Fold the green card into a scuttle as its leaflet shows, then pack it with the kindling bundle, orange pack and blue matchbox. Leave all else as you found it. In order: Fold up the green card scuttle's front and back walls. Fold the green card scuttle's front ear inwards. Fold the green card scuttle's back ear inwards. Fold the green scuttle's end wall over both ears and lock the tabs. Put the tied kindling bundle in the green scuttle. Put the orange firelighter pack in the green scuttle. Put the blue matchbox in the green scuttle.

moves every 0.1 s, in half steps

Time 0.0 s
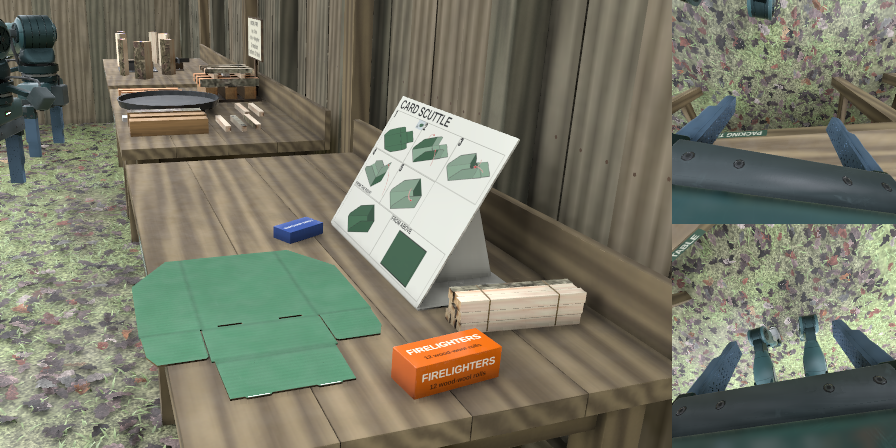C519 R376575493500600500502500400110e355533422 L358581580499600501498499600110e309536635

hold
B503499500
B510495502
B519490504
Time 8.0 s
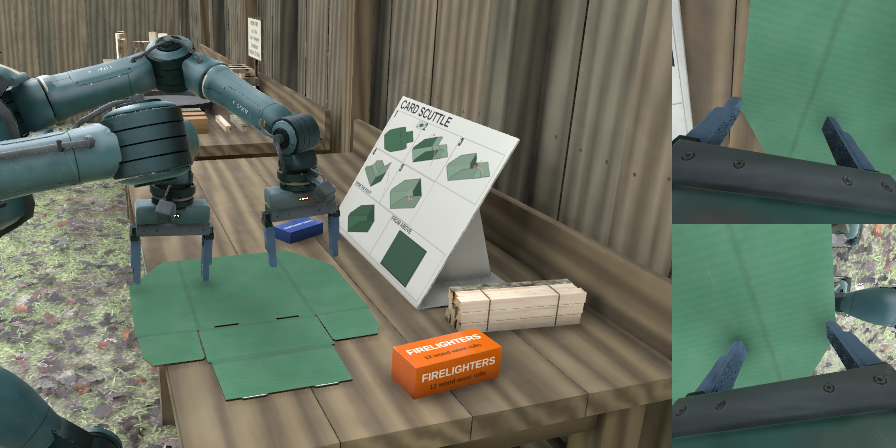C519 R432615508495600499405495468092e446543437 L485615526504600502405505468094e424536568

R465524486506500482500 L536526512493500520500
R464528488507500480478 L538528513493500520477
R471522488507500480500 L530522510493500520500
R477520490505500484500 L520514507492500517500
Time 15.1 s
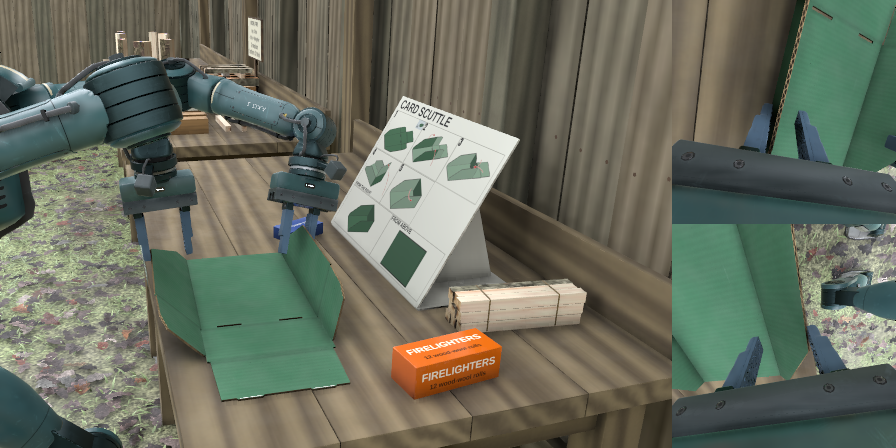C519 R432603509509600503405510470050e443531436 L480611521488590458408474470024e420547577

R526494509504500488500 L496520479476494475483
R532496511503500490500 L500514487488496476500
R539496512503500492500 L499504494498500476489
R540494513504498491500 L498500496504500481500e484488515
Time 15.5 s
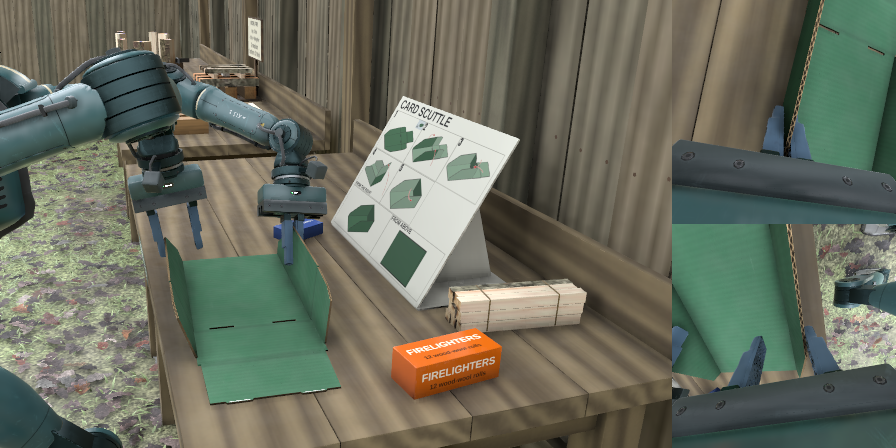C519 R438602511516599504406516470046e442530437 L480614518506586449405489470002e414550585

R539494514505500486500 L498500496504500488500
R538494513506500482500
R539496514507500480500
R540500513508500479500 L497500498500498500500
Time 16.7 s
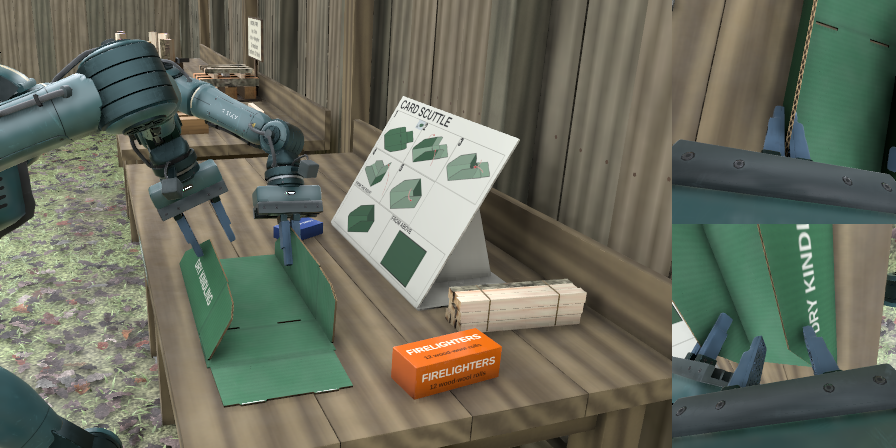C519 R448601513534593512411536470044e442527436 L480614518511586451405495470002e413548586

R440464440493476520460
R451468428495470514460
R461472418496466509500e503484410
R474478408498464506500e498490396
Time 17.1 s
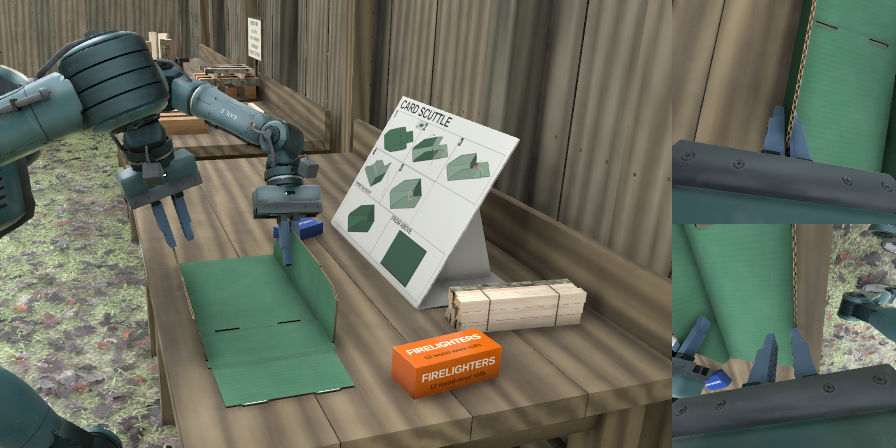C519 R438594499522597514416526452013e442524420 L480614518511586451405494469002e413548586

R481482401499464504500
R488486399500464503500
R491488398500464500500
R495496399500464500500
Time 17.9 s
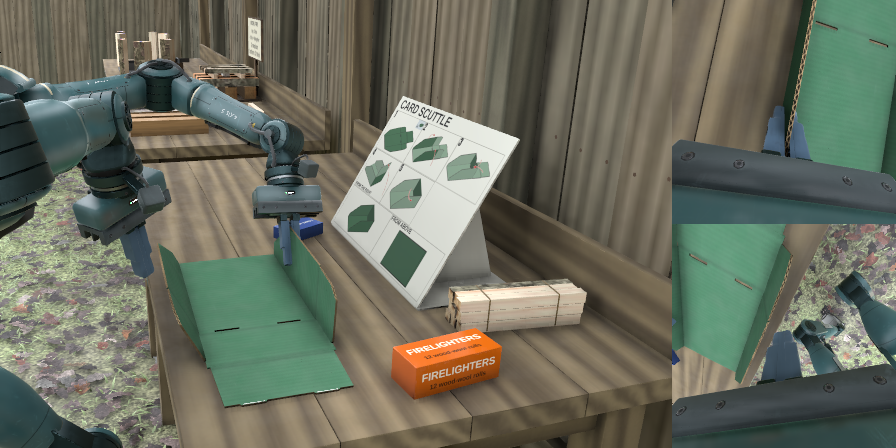C519 R436591461513596524448527419000e431533373 L480613518511586451405494470002e413548586

R500502487500496500500
hold
hold
R515526486501492498500 L497502500504500488500
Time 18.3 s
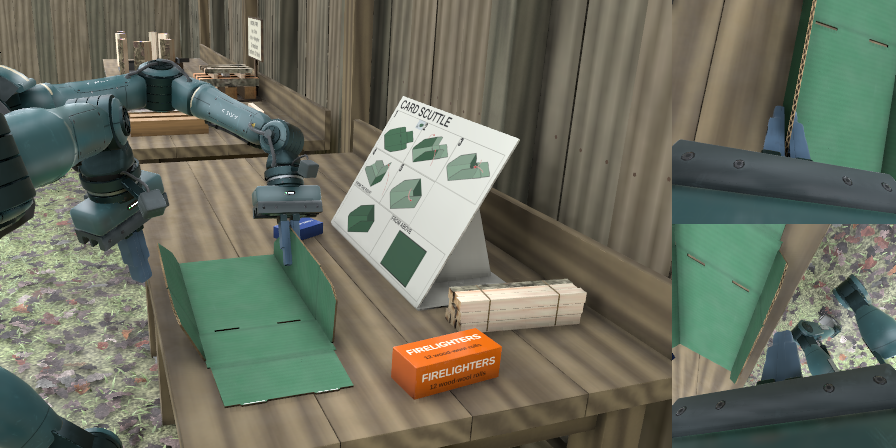C519 R436592459512596524450527418000e430534371 L480613518510586451405494470002e413548586

R531554476504482498500 L496502499510500477500
R538574479504476498500 L493502500512500467500
R540580490504474498500 L493504500514500465500
R536576499502476497500e507536498 L493506500515500464500e482474511
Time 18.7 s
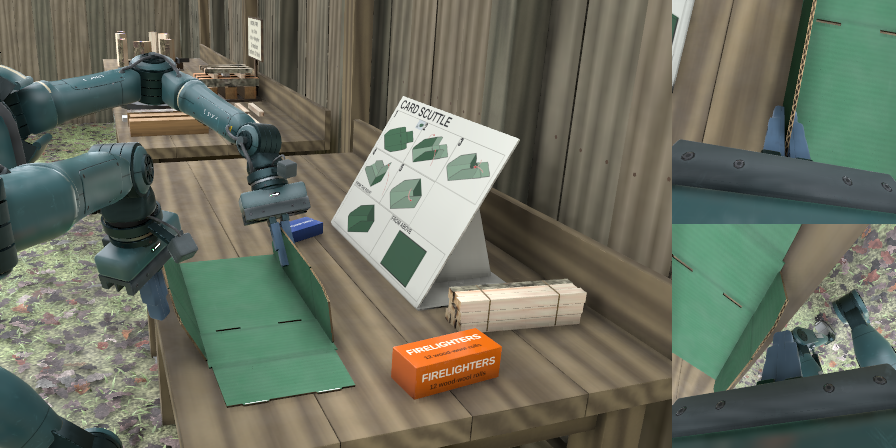C519 R443606455509595528463530412000e428544366 L478613518529585456406516470002e408545589

R532560501502480497500 L491506498515500464500
R543542502499478494500 L489508494514502465500
R556520505498474493500 L492510497512502467500
R563500512497474490500 L491508498513502470500
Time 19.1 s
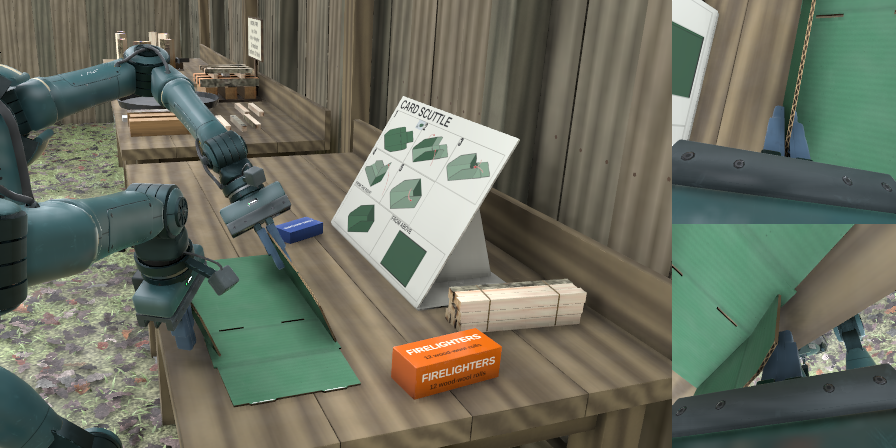C519 R452614455508595530480531407000e430548367 L477614517551578464414543471002e405542592

R565496526499474492500 L492508497510502473500
R558494546499474492500 L497506498506502482500
R547488560497472490500 L498506499502504494500
R529488569497472490500e539488569 L501504498497504510500e507478490
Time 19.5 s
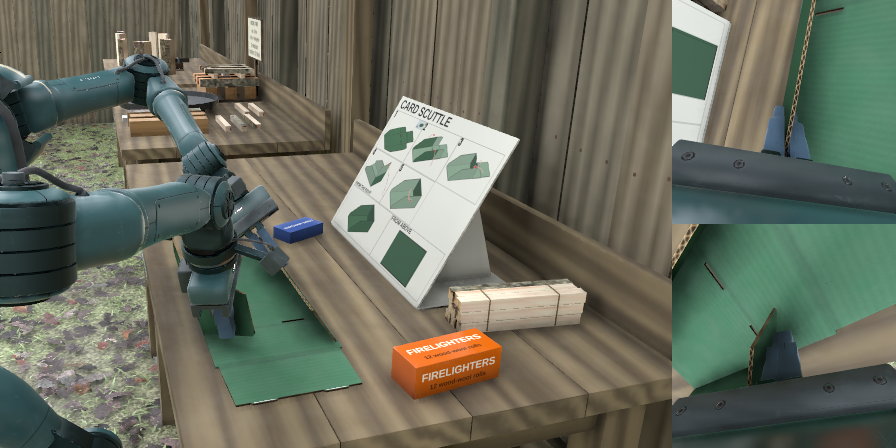C519 R463613464508595530501530404000e437548377 L476614517561572468421555473002e404547594

R511488573499474492500e533486567 L504502501492504524500
R489494572500474490500 L509502502489502534500e512464484
R474498565500474490500 L509502502490502537500e515490486
R462500551499472492500 L509502502490500537500e517502488
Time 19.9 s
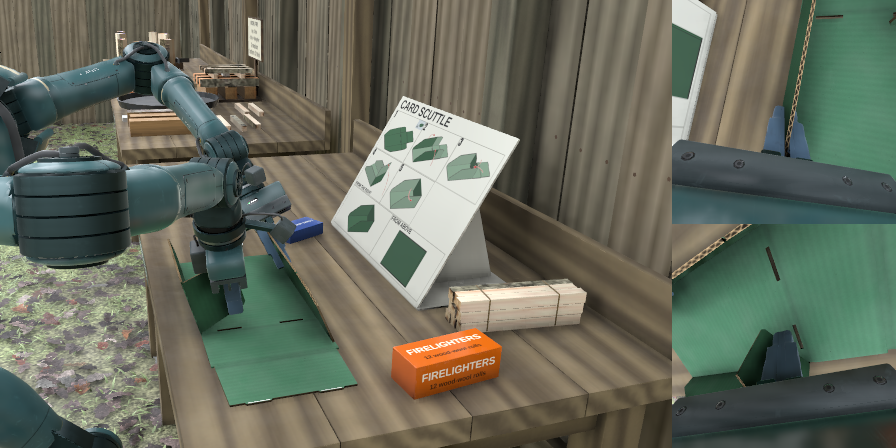C519 R462611478508595530521528406000e443546390 L477614517545581461411536472002e406541591

R460500537499474492500 L508502503490500537500
R464500521499484494500 L510502503490500537500
R480498510 L510504503490500537500
R510492490 L509504502492500534500
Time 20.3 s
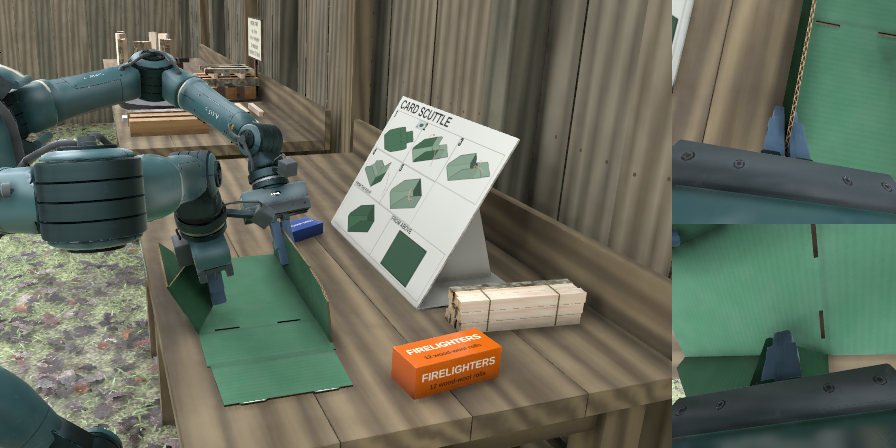C519 R456611484509595530534525409000e445545394 L479613518522586454405509470002e410545588

R536480472 L507504500494500528500
R548458453 L504504501497500518500
R544438445499500502500
R532422444497500508500
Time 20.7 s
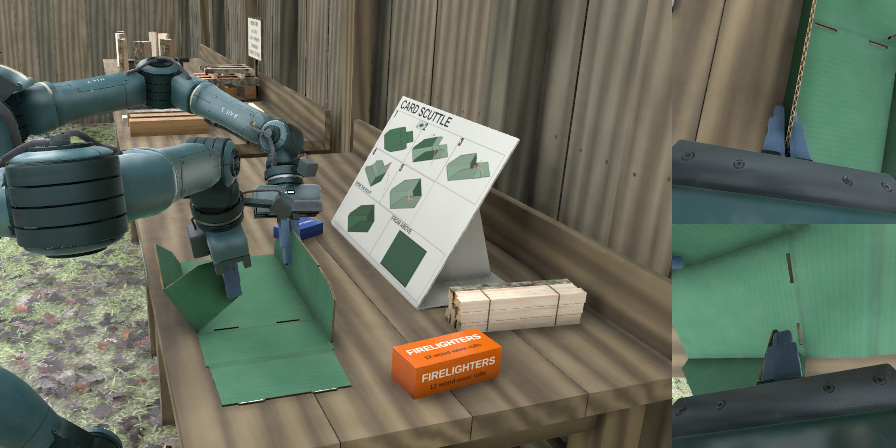C519 R464603475508595530534526409000e442543387 L480613518511586450405495470002e413547586

R529418452495500514500
R550436473495500516500
R580462497494500518500e518488549
R599484511493500520500
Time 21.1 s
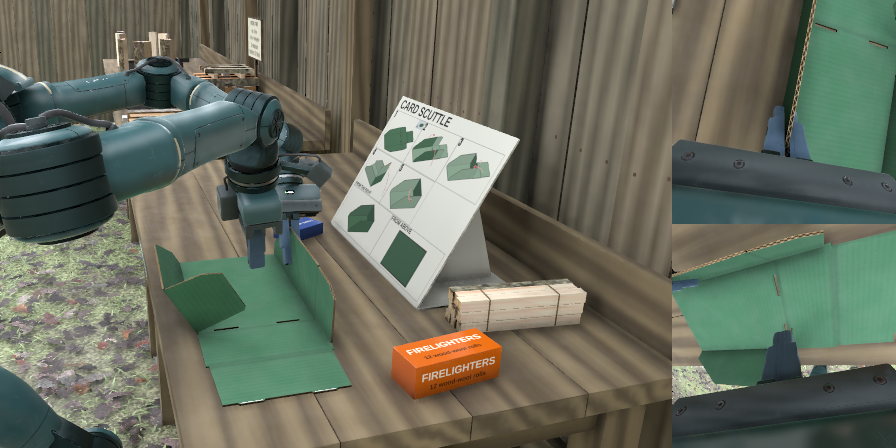C519 R474590469497596527531526409000e441539388 L480613518511586450405495470002e413547586

R602492517492502517500
R591500515492502514500
R581500515494500511500
R572504514496500509500
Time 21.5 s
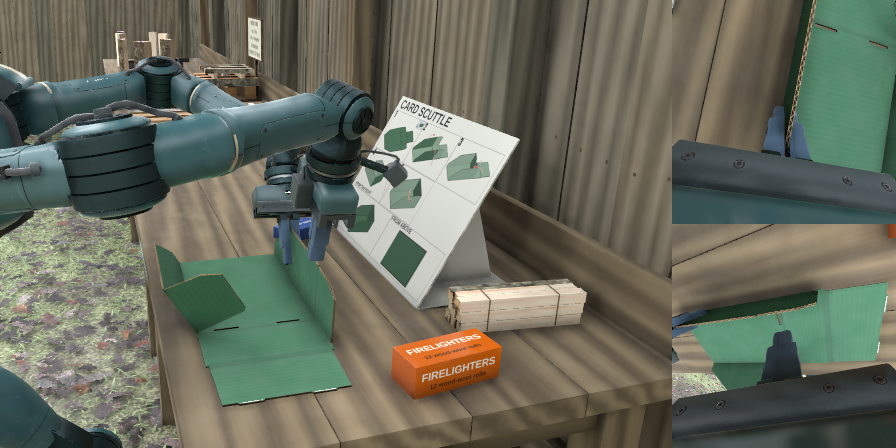C519 R493588471485596523528526408000e447541407 L480613518511586450405495470002e413547586

R557518510497500508500
R542536507495500506500
R536546505496502505500
R520566503496502505500
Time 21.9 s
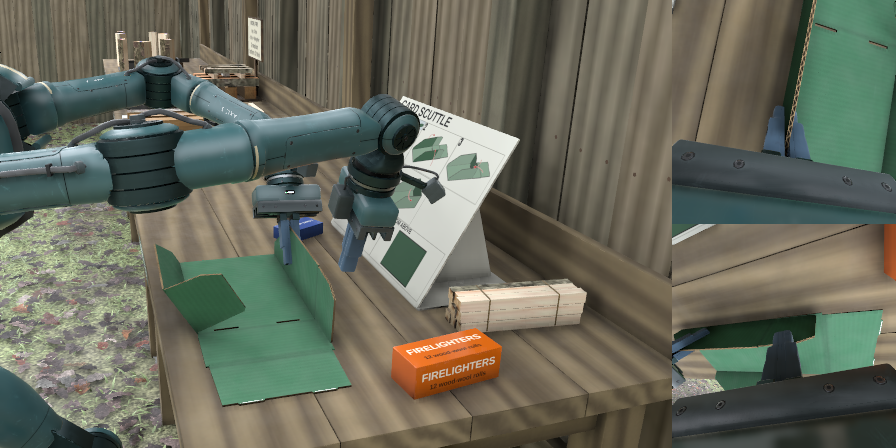C519 R503594473479595521526526407000e448547426 L480613518511586450405495470002e413547586

R506588499498500503500
R500592497498500503500
R497578498
R484548491
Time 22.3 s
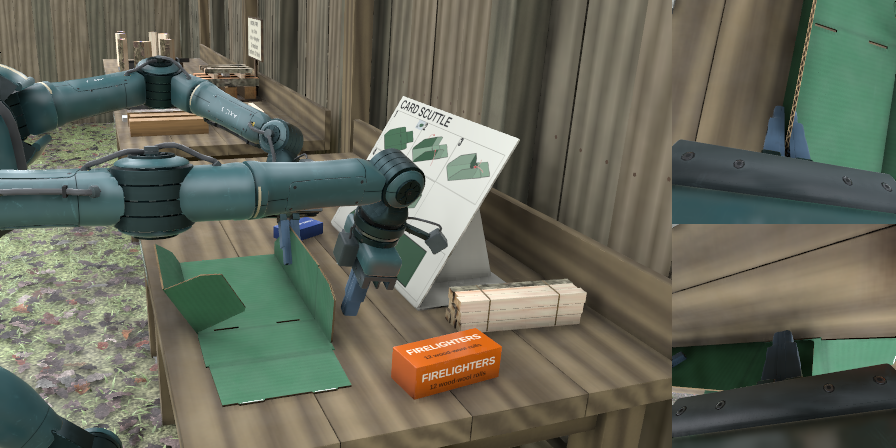C519 R503612473476595520525526407000e448556430 L480613518511586450405495470002e413547586

R472518477500500500500
R455502474
R438500479e499482404 Le501498498
R428498493e496480422
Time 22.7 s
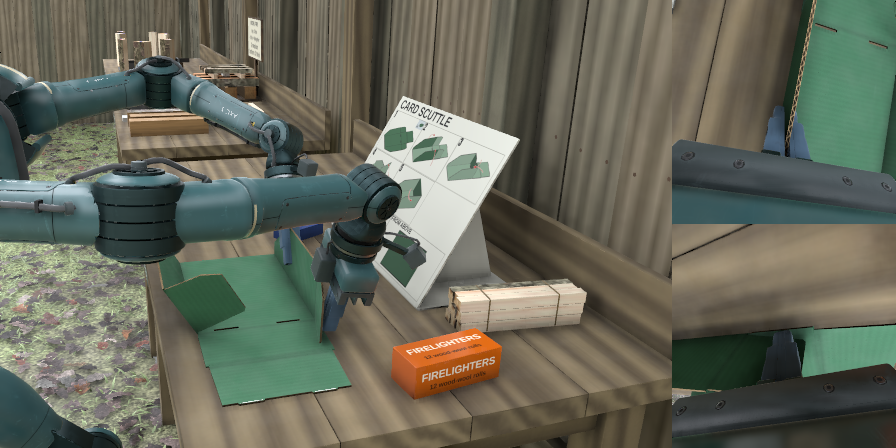C519 R494614469477595520525525407000e449554411 L480613518511586450405495470002e413547586

R423492513500500503500
R428488533
R441486548
R457490560
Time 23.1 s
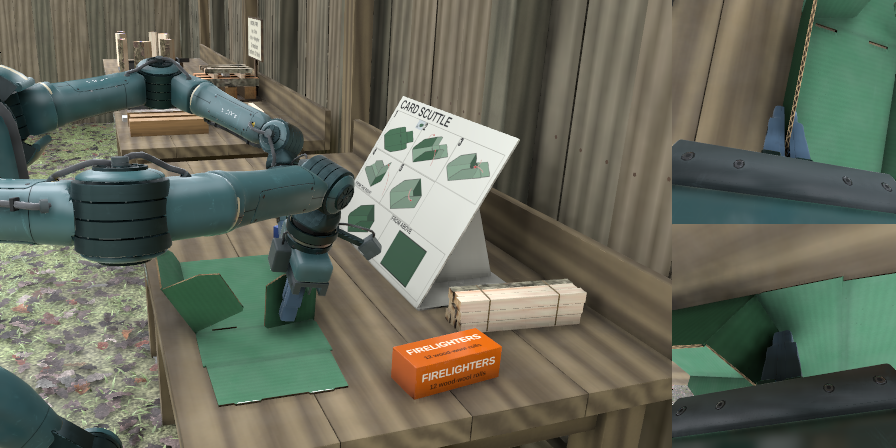C519 R480612474477595520525525406000e448551404 L480613518510586450405495471002e413547586

R475496566
R491500563
R502502554
R508502539
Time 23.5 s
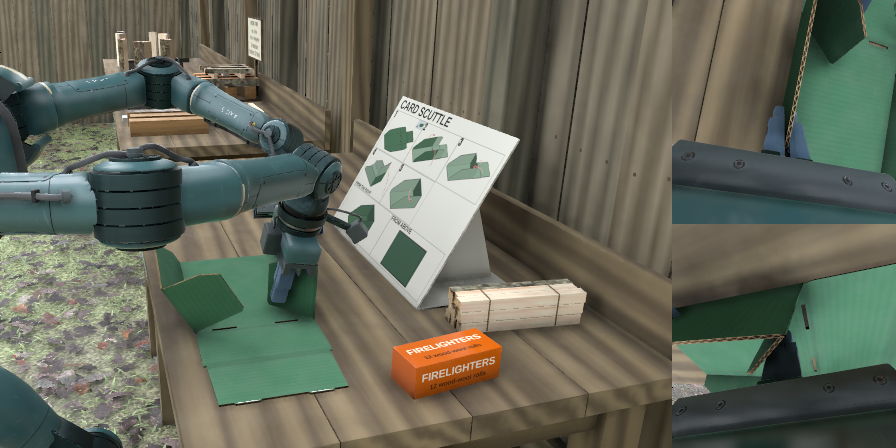C519 R477611487476595519525525406000e449552414 L480613518511586450405495471002e413547586

R507500520
R502490491
R496476462
R499454442500502500500
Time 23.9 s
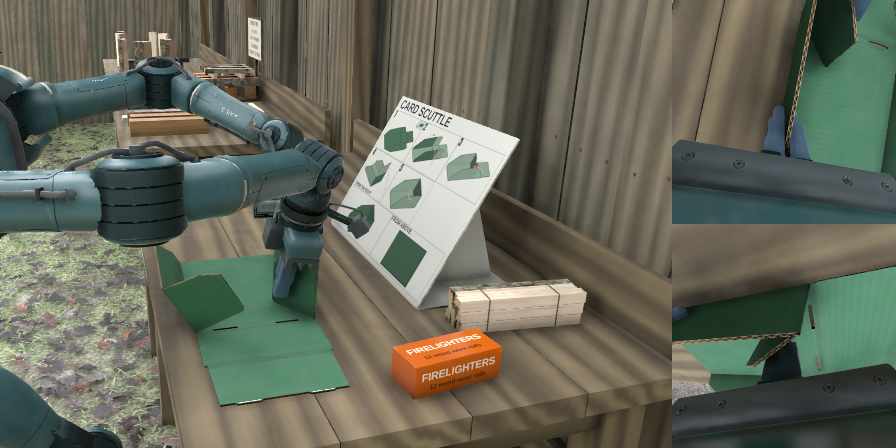C519 R478609486476595520525525407000e449551413 L480613518511586450405495470002e413547586

R507434433502506501500e493462440
R517422438502516501500e487458440
R522422444503528502500e485462444
R519440437506532505500e480476433 L502500501498498503500
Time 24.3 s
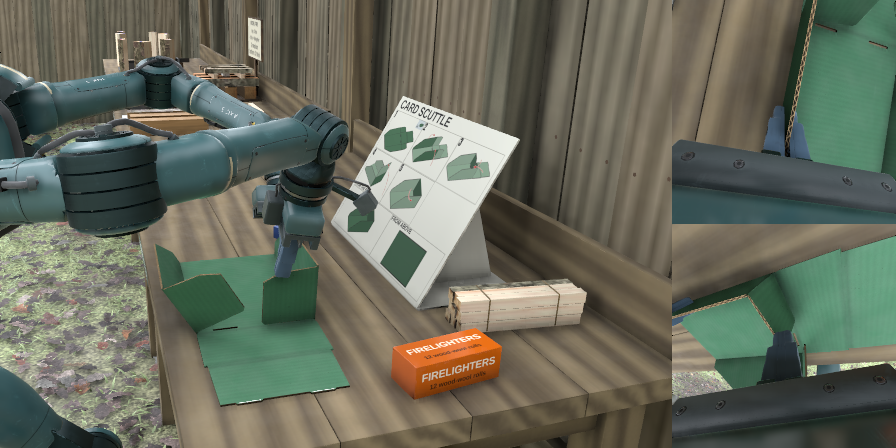C519 R480594473478595524514527405000e446543401 L480613518511586450405495470002e413547586

R517464418508534509500 L503492502488500509500
R513484402510532513500 L505486504480500513500
R511492396510530513500 L505482506478502513500
R509496394510530513500 L502482507479502512500
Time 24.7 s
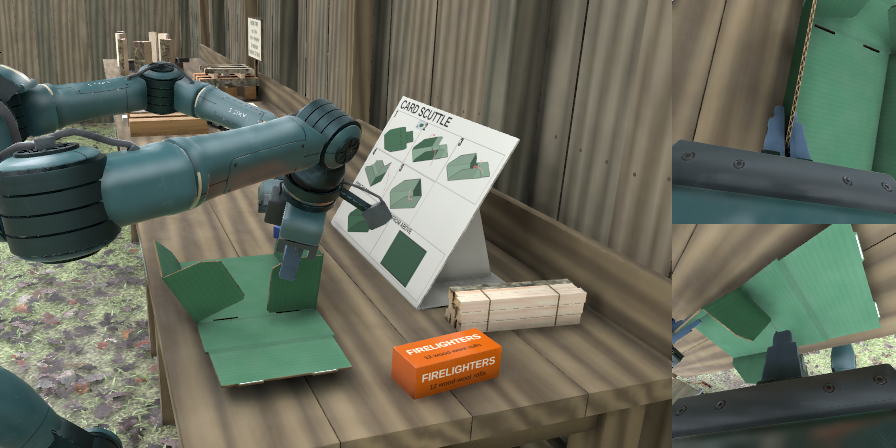C519 R483588454479591536489534407000e440544383 L480611519503581442406484472002e413550586

R509496394510530513500 L504482505480502513500
R509500397510530513500e456510432 L502484507480502513500
R511508401510530513500 L502484507479504512500
R507532428510530513500 L501490506484502508500
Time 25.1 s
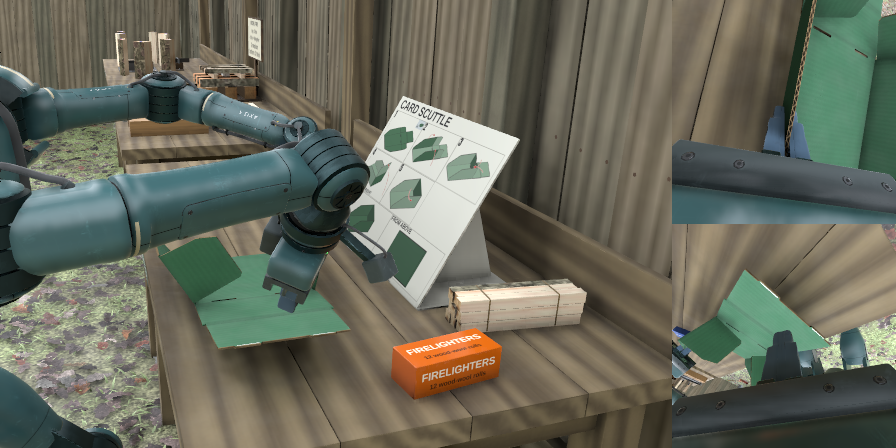C519 R484589432480586548466540415000e431547368 L481608521495572431407471476002e414554585

R501566466512530514500 L502494501
R492584507509526514500
R487580538505520514500
R482566554502516511500
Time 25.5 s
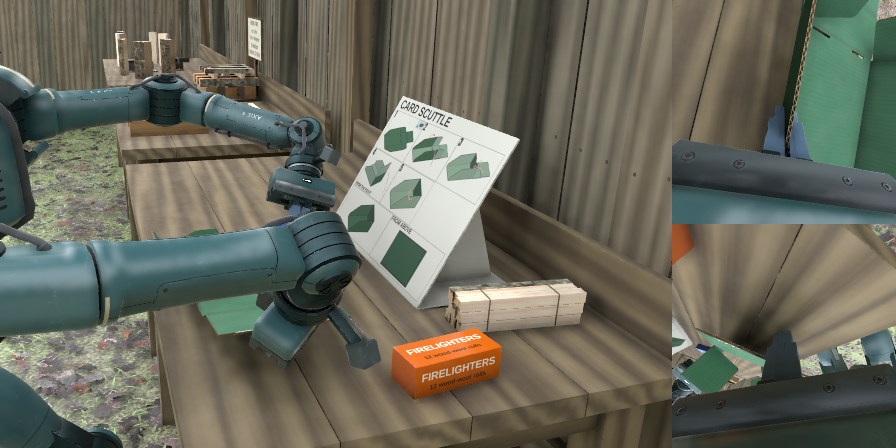C519 R483604431482580557447540426000e428554364 L481607521494570429408468477002e414555585

R480556557500514510500
R484540541501510508500e510506510
R493518520e504500505
hold
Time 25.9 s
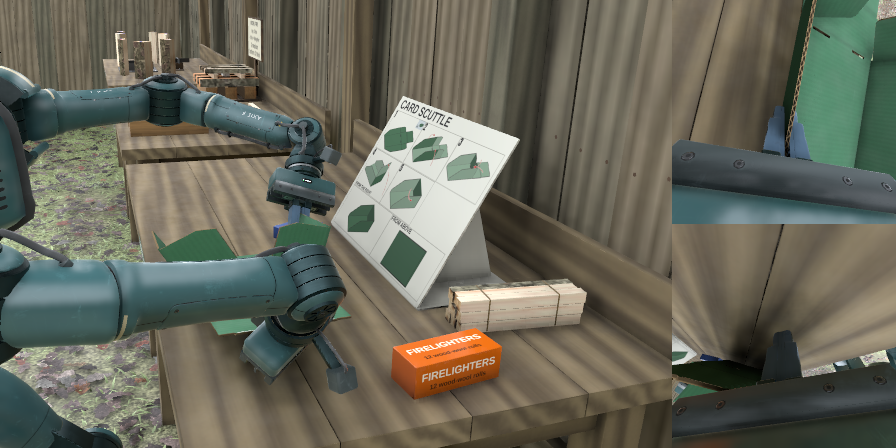C519 R481612439481579559439538430000e430557366 L481607521494570429408468477002e414555585

L500500500498502499500
hold
hold
R500496500499502502500
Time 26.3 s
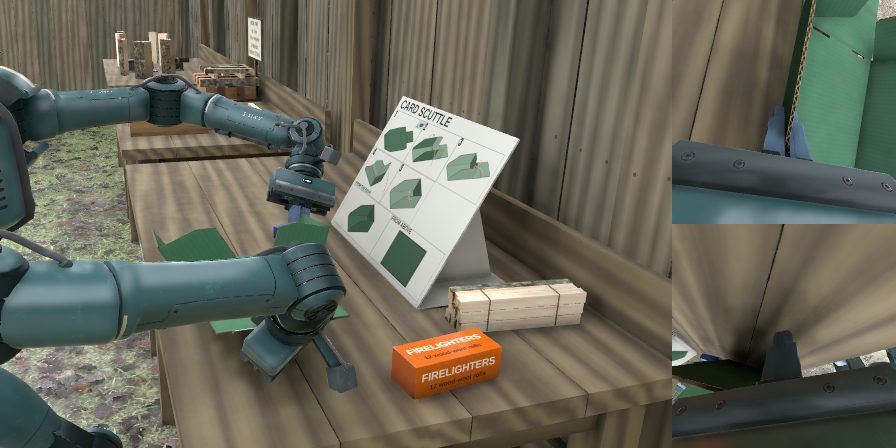C519 R481612440481579559439538430000e430557366 L481607521493570429408468478002e415555584

R499474502497510508500 L500502500500500500500
R498450506494522515500 L501504498502500501500
R493446512493528520500 L502510497509500502500
R488458519494528521510 L502516494515500504500e514484485
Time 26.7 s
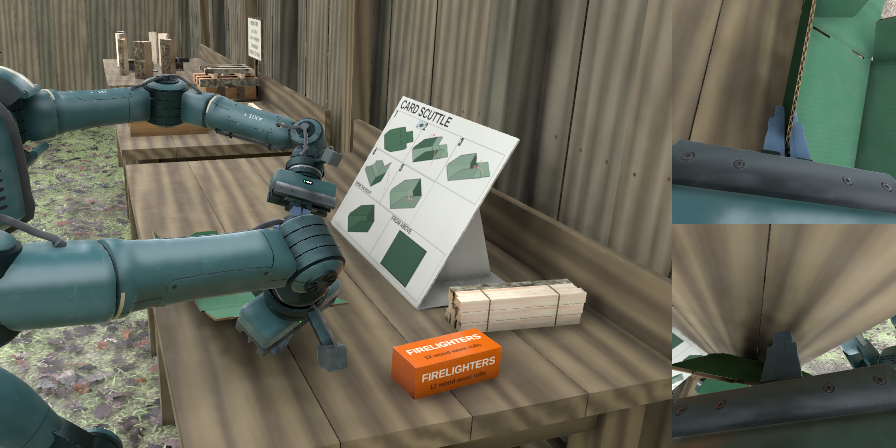C519 R480604441482579559427529438000e429553366 L481608520492571430408468477002e415555584

R482470527496528522508 L503520492518500506500e518480479
R476474535496528522520 L503524492520500507500
R469478542493528522500 L502526494520500507500
R462472547490528520525 L501520496518500503500
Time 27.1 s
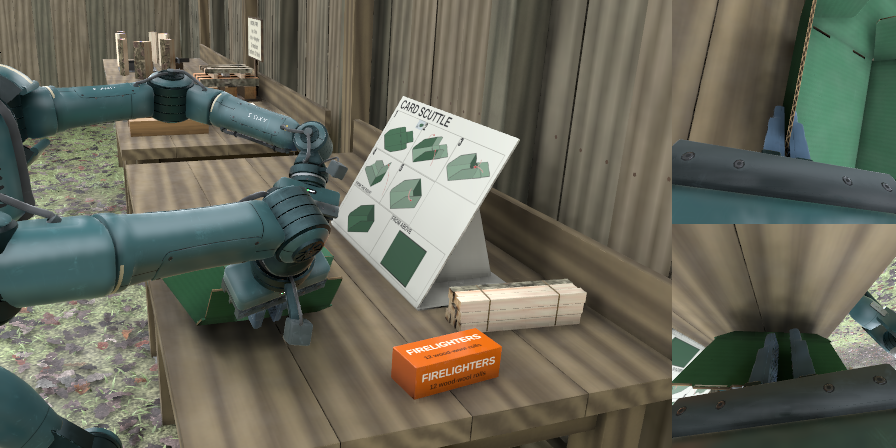C519 R475598448481578560413514453020e429549366 L482612519489579440409467473002e419552579

R460466550482526514500 L498512496513500492500
R460458550476522509521 L495504496510500483500
R460460550472518504500 L494502498510498477500
R460468547471512498519 L493502500510498477500
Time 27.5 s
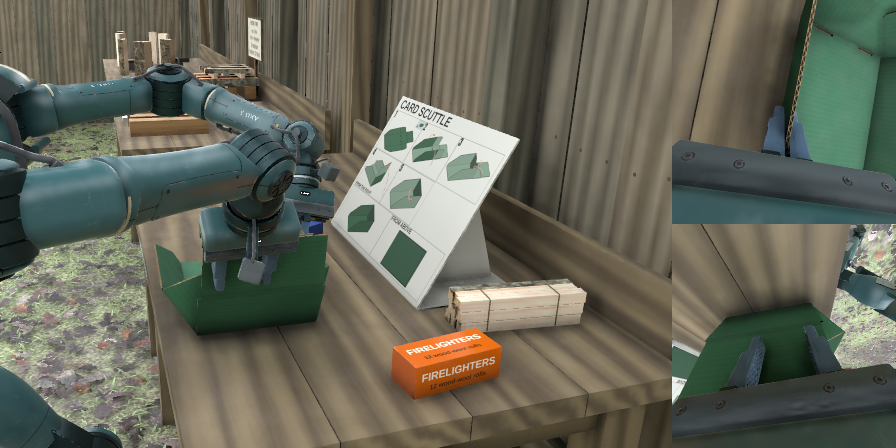C519 R467590458484585549405501468050e432540371 L481613518498584446407479471002e417549581

R462476547474506495500 L493504500511498476500
R465484544478502493500 L494504498510500477500
R477492528e508468533 L496504499506500485500
R493498510496498499500
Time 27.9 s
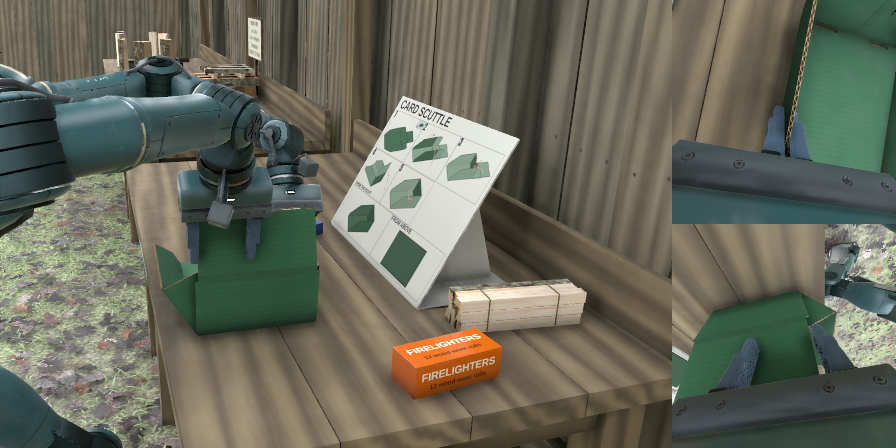C519 R460587467489593536405500470064e435531379 L480613518511586450405495470002e413547586

L500504500
hold
R496500502501500498514
R483502510501504488500
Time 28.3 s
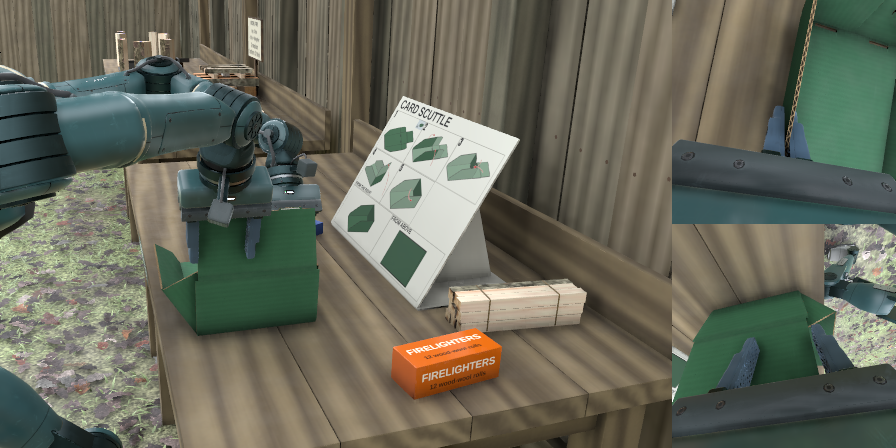C519 R460587467489593536405500470065e435531380 L480613518511586450405496470002e413547586

R468504519500508477526
R460506520497510470500
R460510517497510468522
R464514515498510466500
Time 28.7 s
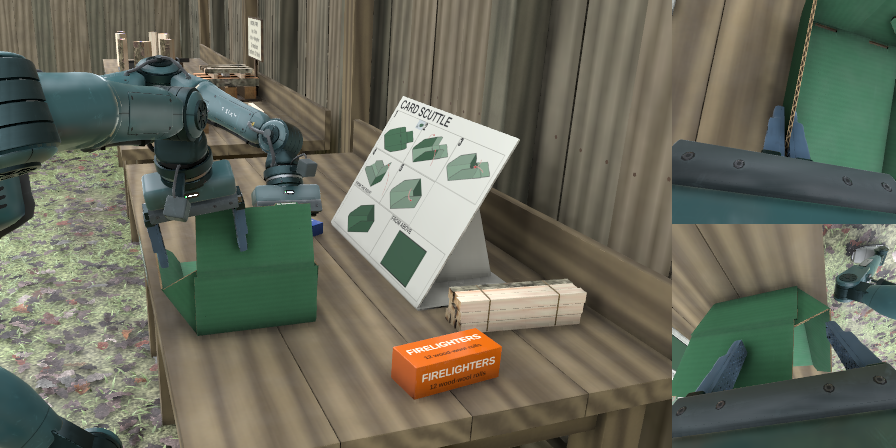C519 R453588471510594534405519476100e432524380 L480613518511586450405495470002e413547586

R465516516498508466510
R472516521498506469500
R480518523499506472500
R489518522498506473500
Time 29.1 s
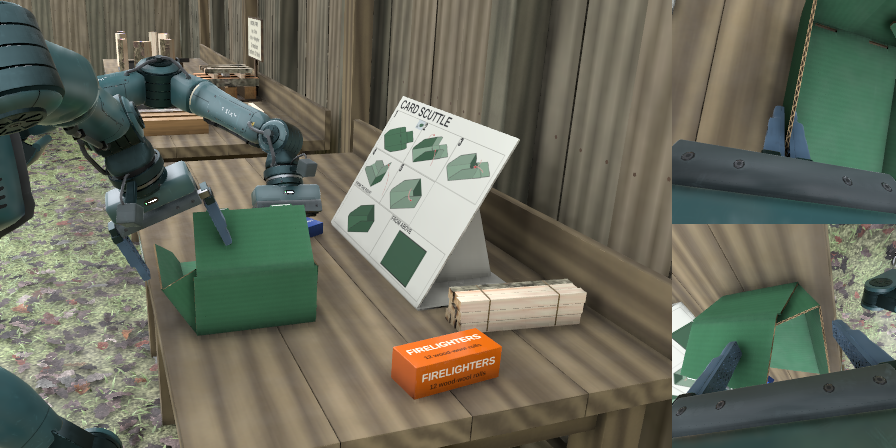C519 R447591475534589531411541481110e432517387 L480613518511586450405495470002e413547586

R499518522498504476500e512482557
R525514526e515494544
R550508533e516506529 L500504500502498501500
R558504533498498503500
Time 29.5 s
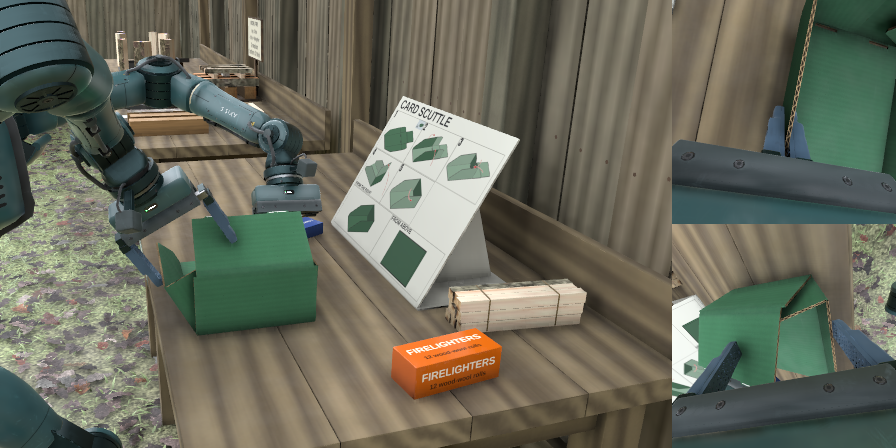C519 R451593480544584530415551483110e434515396 L480613518511586450405496470002e413546586

R549504534498498506500
R530510533498498509500
R512520531497498510500
R502524527496498512500
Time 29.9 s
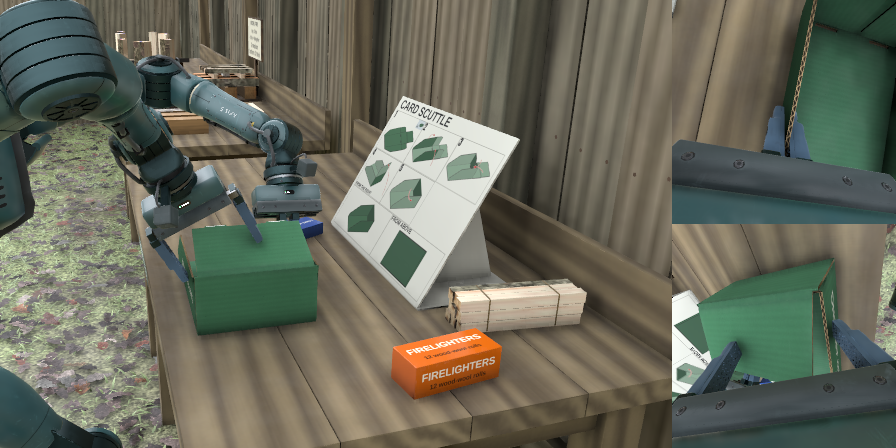C519 R457595486539587529413545481110e438518402 L480613518512586450405496470002e413546586

R500526523495498516500
R501526518493496522500
R502528511492496524500
R503530502493496522500
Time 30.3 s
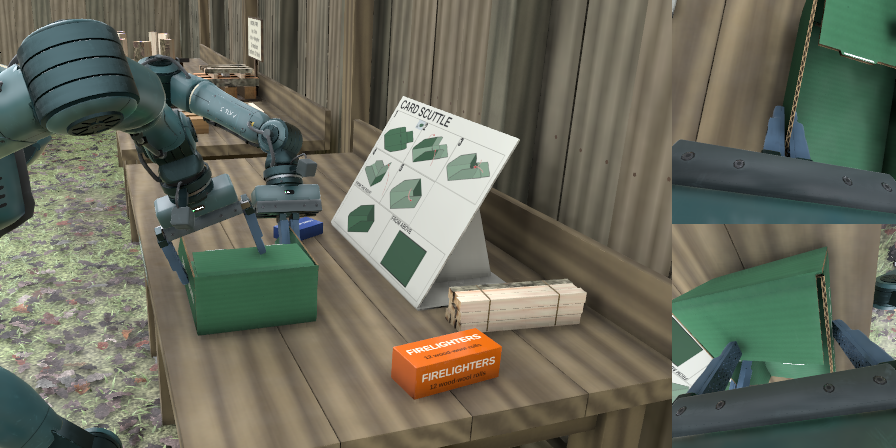C519 R457600490525593525408531477110e441522406 L480613518512586450405496470002e413546586

R504532495494494518500
R498524486496482509500
R492514477496470499500e500508477
R490508473495462496500e496504472
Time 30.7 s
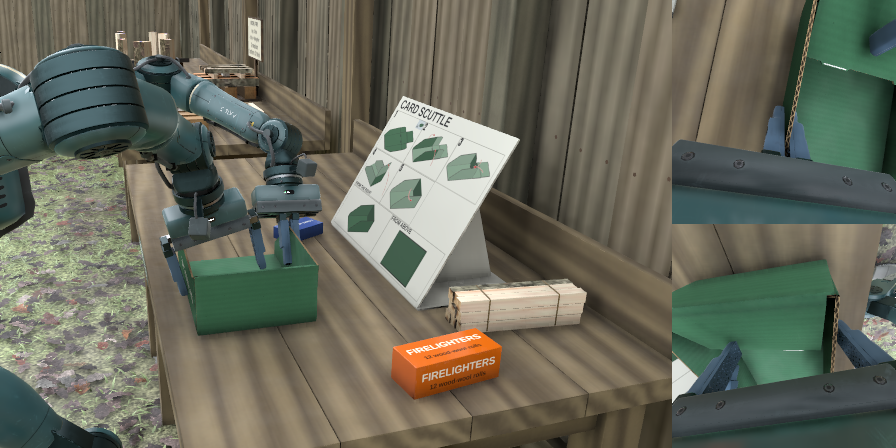C519 R457605488516596525410524464110e442526404 L480613518512586450405496470002e412546586

R490506473495462496500
R492504474497462498500
R492504474495462496500
R494504475495462496500
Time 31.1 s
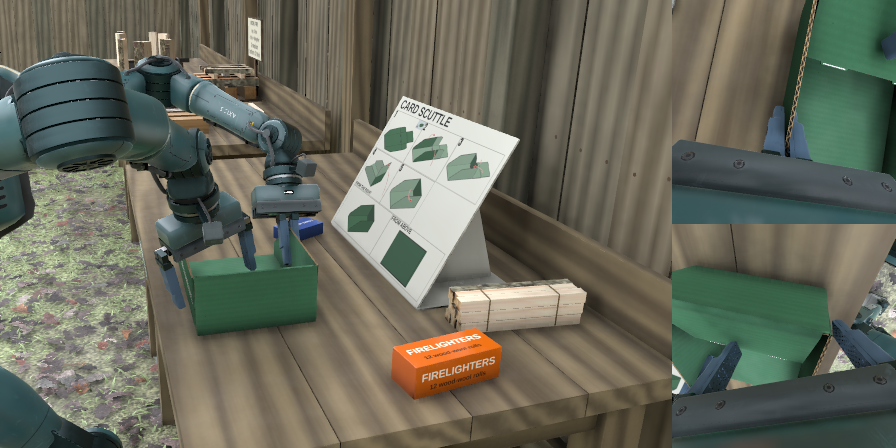C519 R455605483513596526425526440110e441528398 L479613518512586450405496470002e413547586

R496506479495462496500
R500506480495462496500
R507504480494462498500
R514504485494462498500
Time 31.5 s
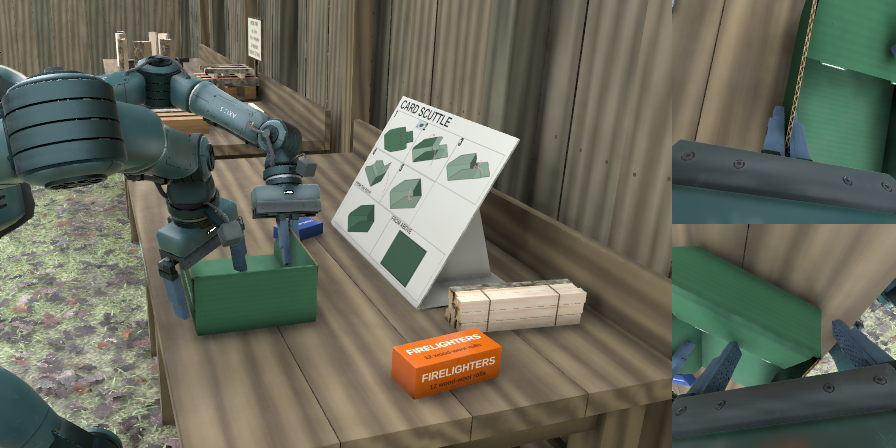C519 R455606478508596526446526420110e441531393 L479613518512586450405496470002e413547586

R518504489494462498500e502508494
R520504490494462498500 L502504501
R522504491495462496493
R524502495495462496500
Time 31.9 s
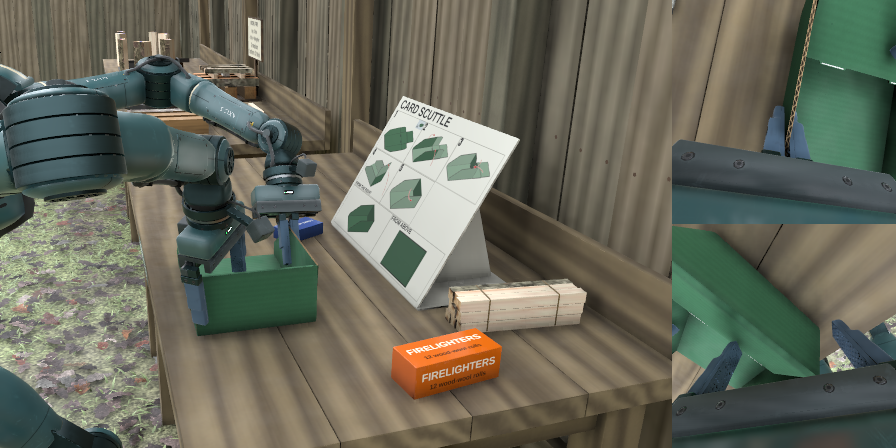C519 R458606476503597525471525407105e442533392 L479613518512586450405495470002e413546586

R524502498492462497490
R523500502492462497500 L502504501
R521502506492462497492
R521502508494462498500
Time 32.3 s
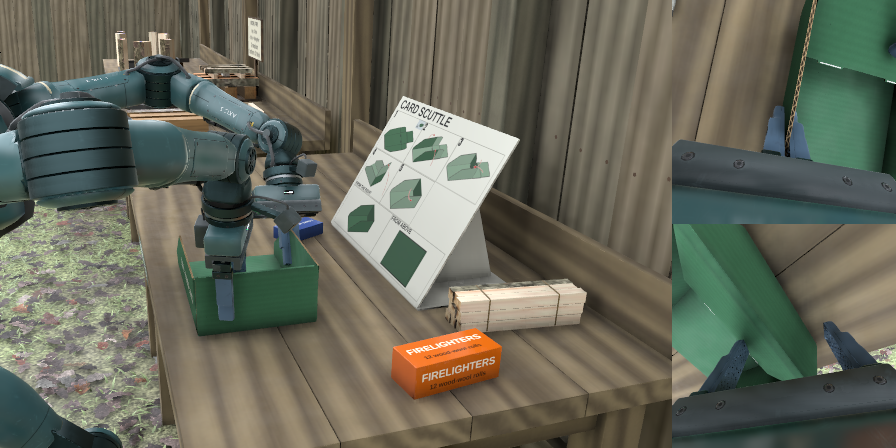C519 R463606477499598521499521402087e443536395 L480613518512586450405496470002e413546586

R520500507494462498492
R518502509495462496500e507500528
R514502508492464497481e507500530
R503508510486478505500e508502539
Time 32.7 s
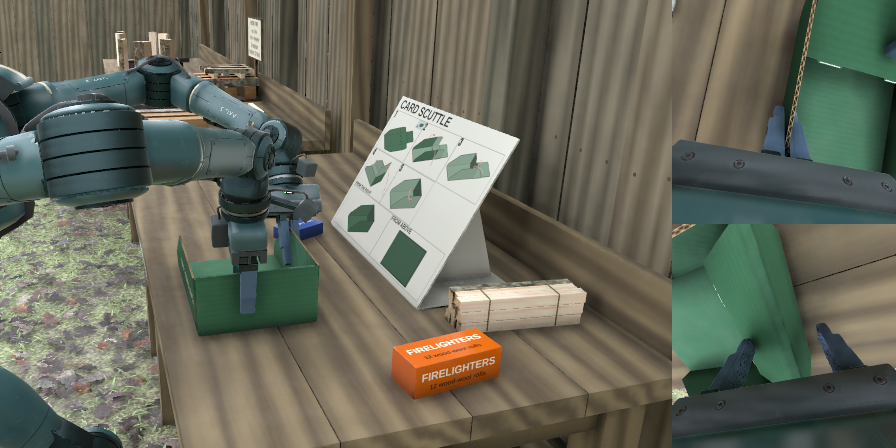C519 R466606478495599516527517405071e445537400 L480613518512586450405495470002e413546586

R490516507482492511483
R483522500479498514500
R484524491478500516489
R488526486478498516500
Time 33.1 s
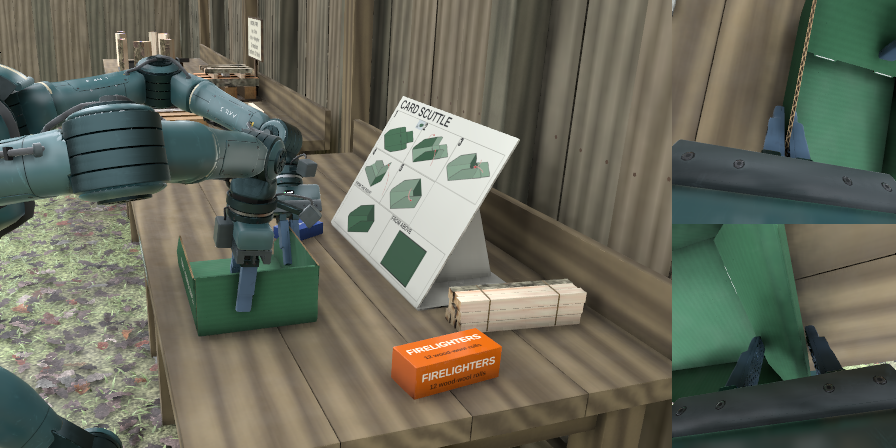C519 R463609479485599502529507405045e447539408 L480613518512586450405495470002e413546586

R491526486480498513485
R495522486488500506500
R498518489496500502490
R503512490499500502488
